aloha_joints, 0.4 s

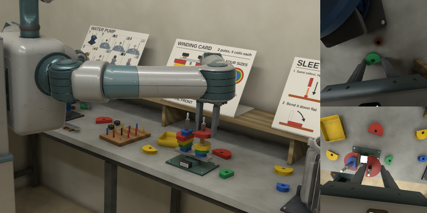R joints 96 49 -96 104 -86 88 -141, 597 -286 149, 0 0 -100, 26 -96 0, 53. L joints 101 74 -123 88 91 -59 18, 573 606 18, 15 1 -99, -6 100 0, 57. Torso joints 675. Base. Camera -483 -1405 707, 58 76 -29, 80 -60 5
[1.765, 1.283, -2.149, 1.545, 1.585, -1.032, 0.316, 0.45, 1.678, 0.859, -1.670, 1.819, -1.508, 1.535, -2.454, 0.41, 0.675, 0.000, 0.000, 0.000]

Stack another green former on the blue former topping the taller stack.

[1.764, 1.283, -2.148, 1.544, 1.587, -1.032, 0.314, 0.37, 1.625, 0.859, -1.685, 1.820, -1.555, 1.491, -2.451, 0.34, 0.675, 0.000, 0.000, 0.000]
